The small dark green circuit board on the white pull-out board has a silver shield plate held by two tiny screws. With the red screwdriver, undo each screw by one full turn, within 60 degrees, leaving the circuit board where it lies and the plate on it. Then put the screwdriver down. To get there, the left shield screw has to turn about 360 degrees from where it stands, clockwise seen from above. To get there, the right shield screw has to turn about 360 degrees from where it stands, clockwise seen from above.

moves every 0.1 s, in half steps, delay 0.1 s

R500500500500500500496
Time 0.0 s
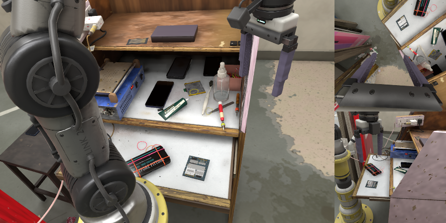C542 R540575349500600500450500587080e484484311

R497508509502496499500
R490520524503486498493
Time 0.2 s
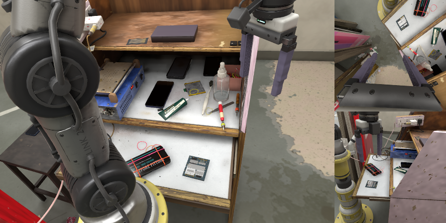C542 R540576349500600500450500587076e484484311

R483534538503476498500
R477546552504470495492
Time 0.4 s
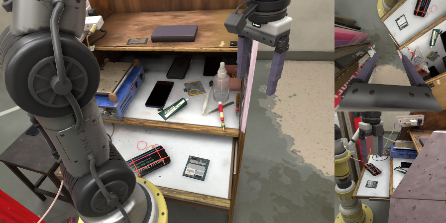C542 R538578352501600501444499583069e484484312

R472554562507464493500
R469560569508460494491
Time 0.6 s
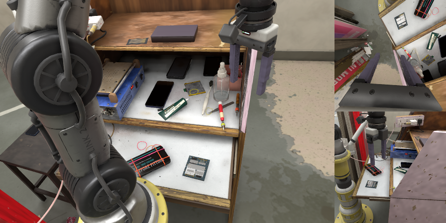C542 R536584359503600503434500575061e485485315

R470562573508458494500
R473562574509456492491
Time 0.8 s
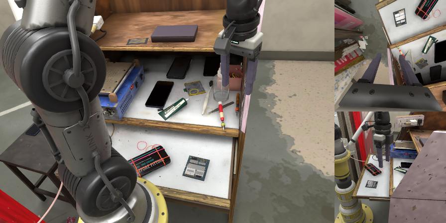C542 R532591367504600507423499564052e486487319

R480564577510456493500
R490564577509458496492
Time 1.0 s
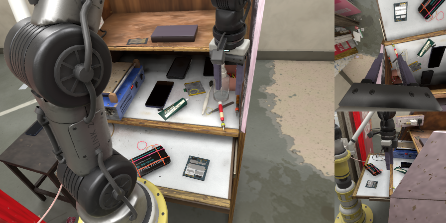C542 R529598375506599511413500549043e488489324

R498564576509458496500
R507564578511458498495
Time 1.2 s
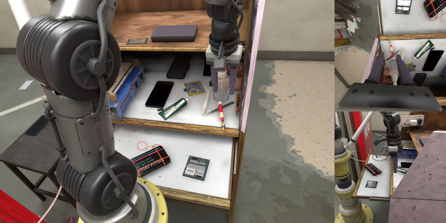C542 R528605384505599515406500535035e491493331

R512566574511462498500
R513568569508470497500
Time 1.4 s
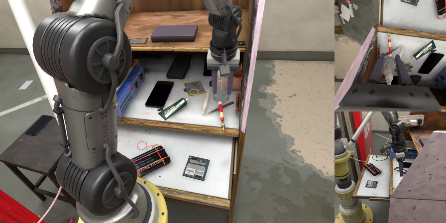C542 R529613393503598519402500519030e495498338

R508562555506482498500
R505552540
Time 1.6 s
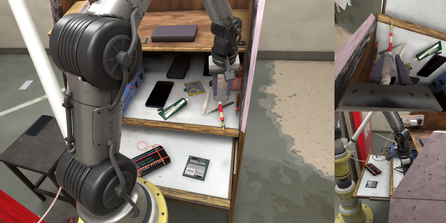C542 R531621400502598521400500509030e499505344

R504536527
R500522514500500500500
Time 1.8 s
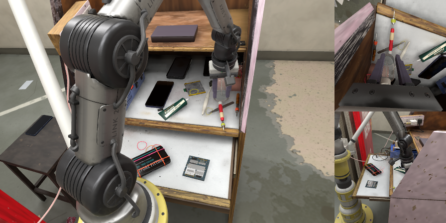C542 R531626404502597522400500508030e501510349

R500510507
R501504502
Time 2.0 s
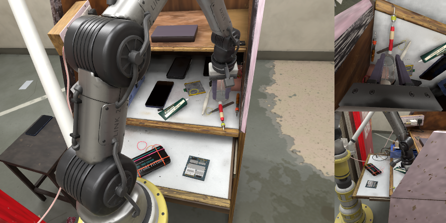C542 R531628405502598522400500507030e502512351

hold
hold
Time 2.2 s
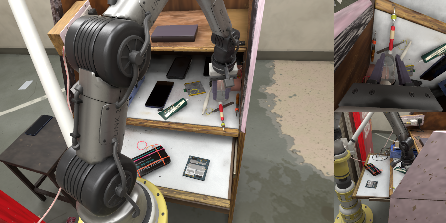C542 R531628405502597522400500507030e502512351

hold
R499512503
R502524506
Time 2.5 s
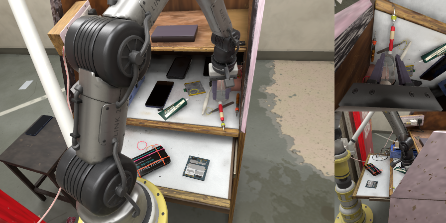C542 R531628405502597522400500508030e502512351

R500532507
R500532507
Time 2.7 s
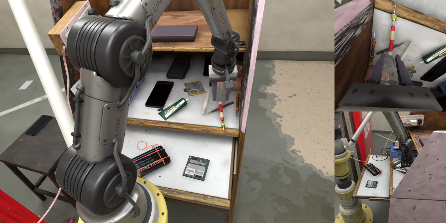C542 R531631406502597522400500508030e503514353

R502526506
R501520504
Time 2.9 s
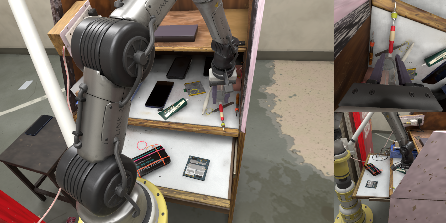C542 R531634406502597522400500508030e504517354

R499514503
hold
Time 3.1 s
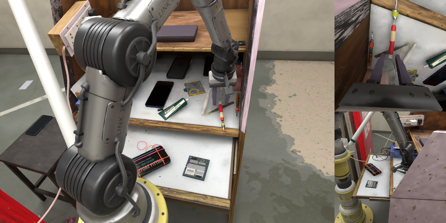C542 R531637407502597522400500508030e504518355

R501502502
R501500502500500500470
